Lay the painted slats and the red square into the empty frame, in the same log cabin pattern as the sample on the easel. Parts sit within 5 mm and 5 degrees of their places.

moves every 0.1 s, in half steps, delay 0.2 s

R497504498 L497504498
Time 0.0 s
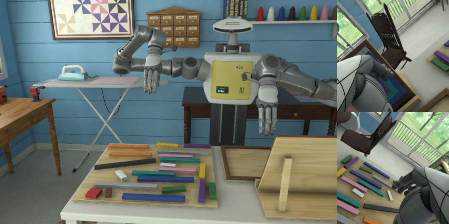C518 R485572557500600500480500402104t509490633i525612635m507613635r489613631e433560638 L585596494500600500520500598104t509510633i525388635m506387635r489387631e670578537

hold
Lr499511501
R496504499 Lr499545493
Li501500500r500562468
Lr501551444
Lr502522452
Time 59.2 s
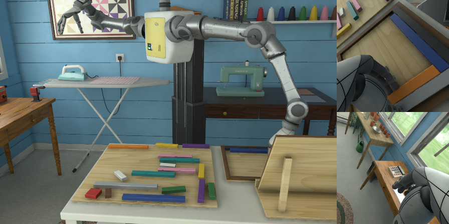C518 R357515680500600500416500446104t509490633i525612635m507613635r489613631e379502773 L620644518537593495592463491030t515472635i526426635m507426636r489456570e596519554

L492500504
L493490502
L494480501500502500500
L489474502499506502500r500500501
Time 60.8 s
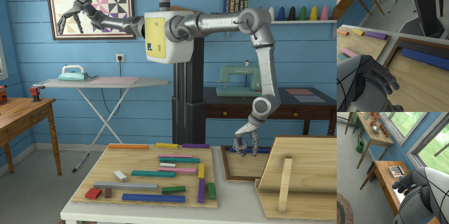C518 R357515680500600500416500446104t509490633i525612635m507613635r489613631e379502773 L579637521518597484575476439029t515472635i526427635m507427635r489456571e585505544

L411500507508536506500
L410500508508536506500
L410502508508534506500
L411500507509534504500
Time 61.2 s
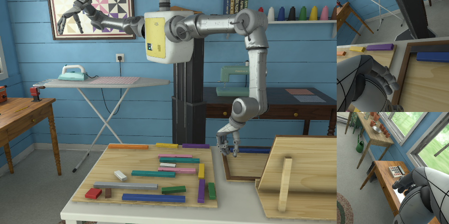C518 R357515680500600500416500446104t509490633i525612635m507613635r489613631e379502773 L559637522510598485557482420029t515472635i526427635m507427635r489456571e580508540

L409500506509536504500
L408504507510536503500
L408506507510536503500
L409510506509536501500
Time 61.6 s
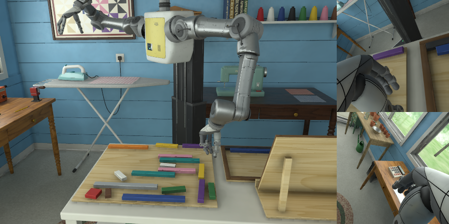C518 R357515680500600500416500446104t509490633i525612635m507613635r489613631e379502773 L540637524503599489535489407029t515472635i526427635m507427635r489456571e574516536

L410512508509536501500
L415512507510536500500
L424512506508534499500
L442510505506526499500
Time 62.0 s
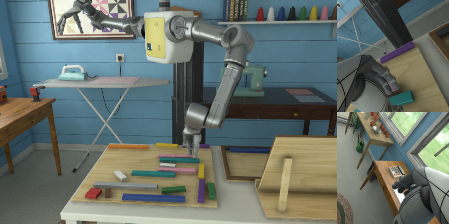C518 R357515680500600500416500446104t509490633i525612635m507613635r489613631e379502773 L521640525500600496509496401029t515472635i526427635m507427635r489456571e563528532

L465508504504516501500
L486504502503508500500
hold
L500500503
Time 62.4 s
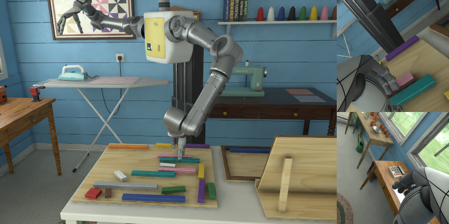C518 R357515680500600500416500446104t509490633i525612635m507613635r489613631e379502773 L510641526500600500492500400029t515472635i526427635m507427635r489456571e556534530

hold
L499502502
L502510501
L503516502
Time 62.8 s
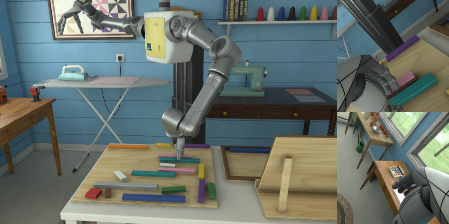C518 R357515680500600500416500446104t509490633i525612635m507613635r489613631e379502773 L510641526500600500492500400029t515472635i526427635m507427635r489456571e556534530

L503516502
L502510501
L500506500
L501502496
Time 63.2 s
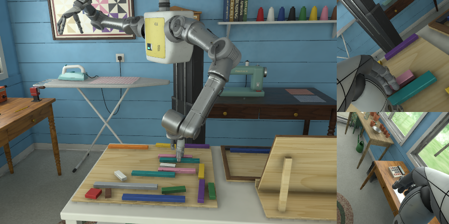C518 R357515680500600500416500446104t509490633i525612635m507613635r489613631e379502773 L510644526500600500492500400029t515472635i526427635m507427635r489456571e555536530

L501500486
L499500477
L499502484
L499504494
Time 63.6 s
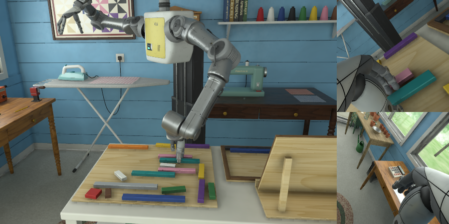C518 R357515680500600500416500446104t509490633i525612635m507613635r489613631e379502773 L510644524500600500492500400029t515472635i526427635m507427635r489456571e554537530

L501506506
L502508511
L502510511
L501508508
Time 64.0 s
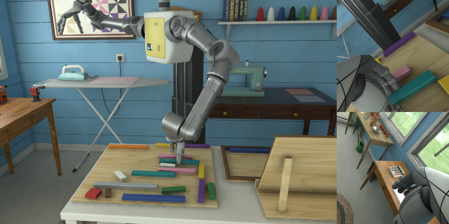C518 R357515680500600500416500446104t509490633i525612635m507613635r489613631e379502773 L510645523500600500492500400029t515472635i526427635m507427635r489456571e554537530

L501506506
hold
Lm500499501
hold
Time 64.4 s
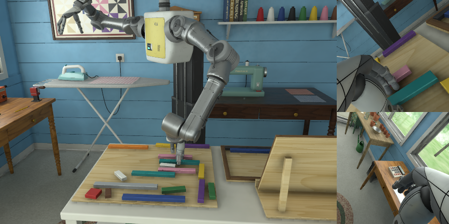C518 R357515680500600500416500446104t509490633i525612635m507613635r489613631e379502773 L510646524500600500492500400029t515472635i526427635m507428635r489456571e554538530

Lt501497500i500502500m500500501
Lt501494500i500505500m500503501
Lt501494500m500504500
Lt501495500i500505500m500505500
Lt500497499i499501500m500501500
Lt500495498i499501499m500501499r500500498
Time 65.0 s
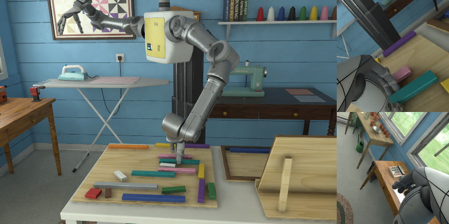C518 R357515680500600500416500446104t509490633i525612635m507613635r489613631e379502773 L510646524500600501492501400020t516467635i526431635m507431635r489456571e554538530

L502500501r500500497
L502488501t501494499i500503500m500503500r500500497
L502472501i500504500m500503500r500500497
L506460502499494502500
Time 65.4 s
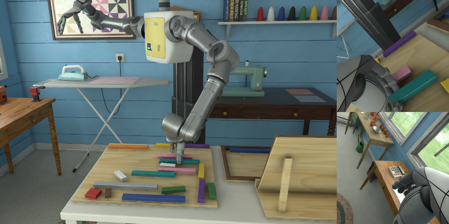C518 R357515680500600500416500446104t509490633i525612635m507613635r489613631e379502773 L510646524500600500492500400019t516466634i525431635m507431635r489456569e554537530

L512460504497486500500
L522472507497476500500
L529484508497466500500
L536494509496462499500
